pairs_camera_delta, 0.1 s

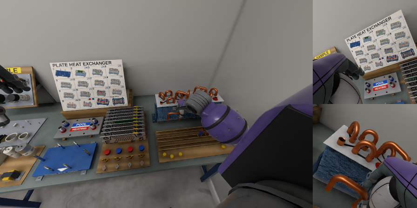R 133 62 603, -1 72 69, 0 -69 72, 3, tips 15 38 124, 24 58 125, 6 55 126, -10 38 59. L -322 -6 244, 0 72 70, 45 62 -64, 96, tips 15 12 123, 21 -106 124, 4 -106 125, -13 -107 122. Base. Head -27 44. Camera 610, 0 -72 -70

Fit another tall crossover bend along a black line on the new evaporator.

R: position x=+25 y=-40 z=-22 rotation rx=+0.3 ry=+2.6 rz=+3.2 grip=-3 thumb thumb_x=+1 thumb_y=+9 thumb_z=-3 index index_x=-1 index_y=-6 index_z=-2 middle middle_x=+0 middle_y=-3 middle_z=-1 ring ring_x=+0 ring_y=+0 ring_z=+0 | L: position x=+0 y=+0 z=+0 | base forward=+0 left=+0 turn_left=+0.0
